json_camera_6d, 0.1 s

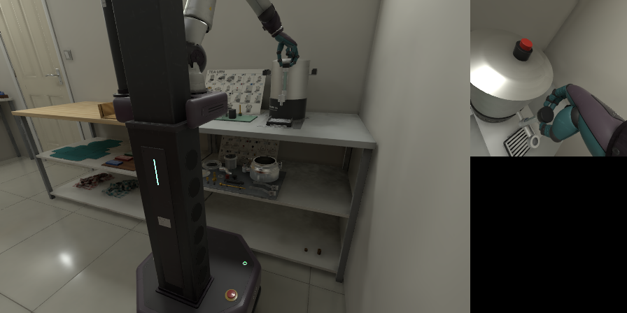R 246 -448 1056, 0 93 37, 99 -5 12, 32, tips 14 23 124, 24 71 125, 7 71 125, -10 40 61, -21 40 55. Base. Camera 1044, -2 -93 -37
{"arm": {"position": [0.246, -0.448, 1.056], "rotation": [-0.127, -0.366, 0.922, 0.992, -0.049, 0.117], "gripper": 0.032, "thumb": [0.014, 0.023, 0.124], "index": [0.024, 0.071, 0.125], "middle": [0.007, 0.071, 0.125], "ring": [-0.010, 0.040, 0.061], "little": [-0.021, 0.040, 0.055]}, "base": [0.000, 0.000, 0.000]}

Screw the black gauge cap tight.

{"arm": {"position": [0.247, -0.450, 1.055], "rotation": [-0.238, -0.358, 0.903, 0.971, -0.105, 0.214], "gripper": 0.030, "thumb": [0.015, 0.023, 0.124], "index": [0.023, 0.071, 0.125], "middle": [0.007, 0.071, 0.126], "ring": [-0.010, 0.040, 0.066], "little": [-0.021, 0.039, 0.059]}, "base": [0.000, 0.000, 0.000]}
